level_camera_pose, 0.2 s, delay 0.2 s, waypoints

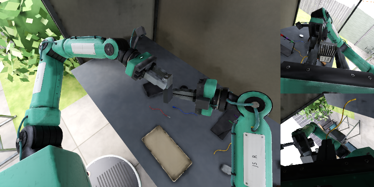R 115 386 244, -84 34 43, 12 87 -47, 3. L 70 320 246, 78 14 -60, -54 -32 -78, 39. Base. Camera 1573, -3 85 53, 100 3 0
R529597311416534543512587453003 L518580311578514440446468422039 B500500500

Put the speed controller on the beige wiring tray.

R529597312416534543512589455000 L518580311578514439446467423000
